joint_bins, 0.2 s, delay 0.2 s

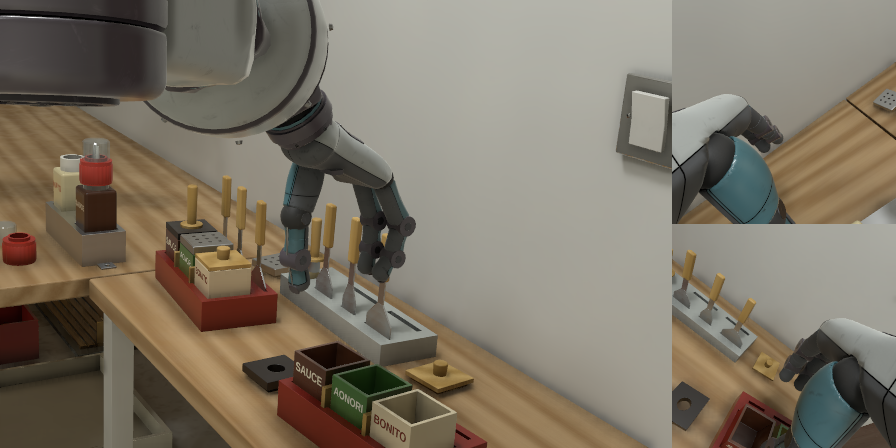R joints 136 62 -116 124 60 -57 61, 671 -226 176, 1 -1 -100, 98 20 1, 73, tips 22 12 154, 30 104 155, 6 105 154. L joints 36 70 13 119 68 -87 23, 602 501 264, 0 0 -100, -100 0 0, 119, tips 21 14 152, 30 -130 154, 6 -130 154. Torso joints 458. Base. Camera 221 -1101 516, 43 85 -29, 90 -43 7

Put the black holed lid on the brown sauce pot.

116 116 126 129 109 126 152 164 128 128 128 128 128 128 128 128 128 128 128 128 128 128 128 128 255 128 128 128 128 128 128 128 128 128 129 128 128 128
